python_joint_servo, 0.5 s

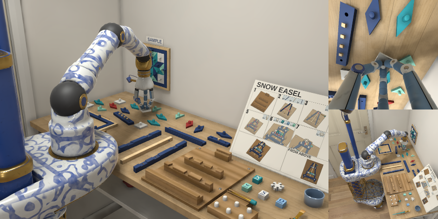R joints -25 59 0 61 0 59 44, 614 251 48, 1 0 -100, 94 -34 1, 8, tips 0 -12 146, 10 5 147, -11 6 147. Torso joints 533. Base. Camera -516 -963 696, 67 64 -37, 69 -72 0
arm.servo_j([-0.428, 1.036, -0.004, 1.071, 0.002, 1.023, 0.768])
arm.gripper.move(0.008)
arm.move_thumb(0.000, -0.012, 0.146)
arm.move_index(0.010, 0.005, 0.147)
arm.move_middle(-0.011, 0.006, 0.147)
torso.move(0.533)
base.move(0.000, 0.000, 0.000)

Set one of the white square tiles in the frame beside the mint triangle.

arm.servo_j([-0.520, 0.710, 0.018, 1.525, -0.013, 0.904, 0.787])
arm.gripper.move(0.000)
arm.move_thumb(0.000, -0.005, 0.144)
arm.move_index(0.001, 0.000, 0.142)
arm.move_middle(-0.002, 0.001, 0.142)
